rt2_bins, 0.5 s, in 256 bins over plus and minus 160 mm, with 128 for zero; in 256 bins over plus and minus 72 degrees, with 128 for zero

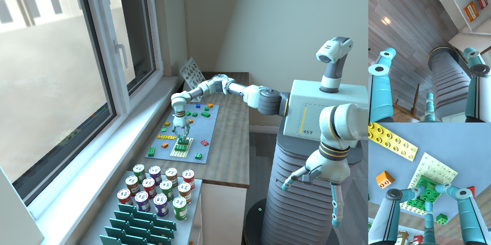R 65 -681 63, 0 3 -100, -20 98 3, 27, tips 0 -19 144, 20 10 145, -21 10 145. L 511 -15 319, 0 0 -100, 0 -100 0, 142, tips 0 82 147, 71 -41 147, -71 -41 147. Base. Camera 1050 -119 841, -75 -42 -51, -45 89 -7

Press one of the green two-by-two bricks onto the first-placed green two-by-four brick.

0 127 128 122 128 128 129 232 128 128 128 128 128 128 128 128 128 128 128 128 128 128 128 0 128 128 128 128 128 128 128 128 128 128 128 128
